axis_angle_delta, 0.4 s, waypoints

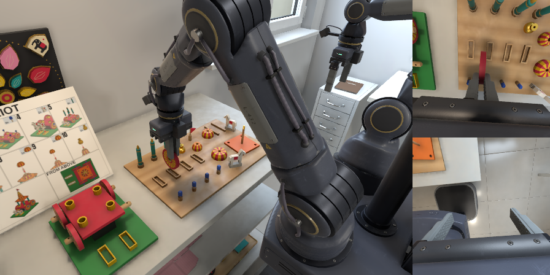R 251 -320 263, 0 0 -100, 0 -100 0, 110. L 463 213 129, 0 -1 -100, 1 -100 1, 9. Base. Camera -23 580 600, 57 -59 -57, -71 -71 3

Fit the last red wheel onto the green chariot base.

right position: 0.0 0.0 0.0
left position: -2.3 12.9 -2.7; rotation: 0.91 0.42 0.08 0.7; gripper: 0.0
base: 0.0 0.0 0.0
